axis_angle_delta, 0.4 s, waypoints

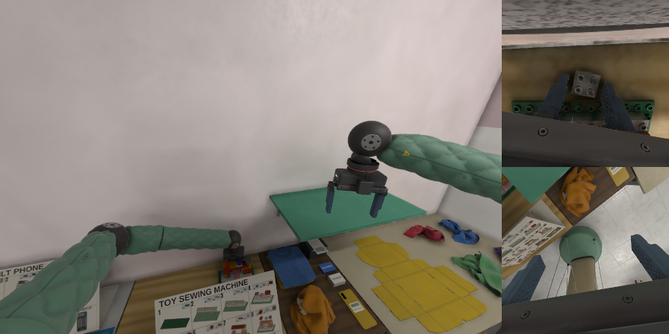R 610 -199 581, 0 0 -100, 0 -100 0, 110. L 831 227 21, 17 3 -98, 16 -99 0, 41. Base. Camera 158 15 872, 92 16 -36, 17 -99 0

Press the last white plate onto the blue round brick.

right position: 0.0 0.0 0.0; rotation: -0.98 -0.19 0.02 0.1
left position: 0.0 0.0 -0.6
base: 0.0 0.0 0.0
